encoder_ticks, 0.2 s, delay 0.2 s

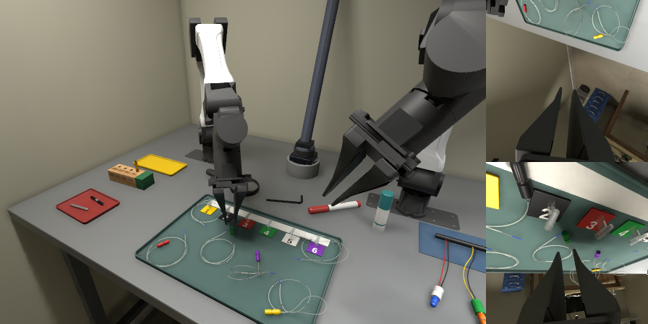R joints 42 7 121 19 93 5, 347 -48 34, 45 33 -83, -59 81 0, 17. L joints 7 3 90 52 60 6, 419 168 210, 44 -56 -70, 30 83 -47, 14. Camera 751 217 422, -77 -44 -46, -49 87 -1
2529,2128,3420,2260,3111,2103,17,2123,2078,3074,2634,2730,2122,14

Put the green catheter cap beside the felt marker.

2529,2128,3421,2245,3113,2104,17,2123,2078,3074,2634,2730,2122,14
